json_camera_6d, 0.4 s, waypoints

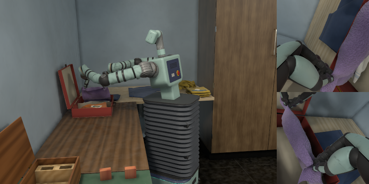R -301 -46 2186, -10 99 12, -57 -16 81, 0, tips 13 33 105, 18 41 105, 4 41 106. L -460 -41 2184, -22 93 30, -13 28 -95, 0, tips 12 -27 103, 17 -34 103, 4 -36 104. Base. Camera 625, -3 -97 -23
{"right": {"position": [-0.301, -0.046, 2.186], "rotation": [-0.814, -0.014, -0.581, -0.572, -0.156, 0.805], "gripper": 0.000, "thumb": [0.013, 0.033, 0.105], "index": [0.018, 0.041, 0.105], "middle": [0.004, 0.041, 0.106]}, "left": {"position": [-0.460, -0.041, 2.184], "rotation": [0.966, 0.253, -0.058, -0.130, 0.280, -0.951], "gripper": 0.000, "thumb": [0.012, -0.027, 0.103], "index": [0.017, -0.034, 0.103], "middle": [0.004, -0.036, 0.104]}, "base": [0.000, 0.000, 0.000]}

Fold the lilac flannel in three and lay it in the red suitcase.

{"right": {"position": [-0.299, -0.015, 2.165], "rotation": [-0.814, -0.015, -0.581, -0.572, -0.156, 0.805], "gripper": 0.000, "thumb": [0.015, 0.056, 0.095], "index": [0.016, 0.026, 0.098], "middle": [0.005, 0.034, 0.101]}, "left": {"position": [-0.458, -0.010, 2.163], "rotation": [0.966, 0.250, -0.064, -0.124, 0.233, -0.964], "gripper": 0.000, "thumb": [0.016, -0.051, 0.093], "index": [0.015, -0.020, 0.094], "middle": [0.004, -0.028, 0.099]}, "base": [0.000, 0.000, 0.000]}
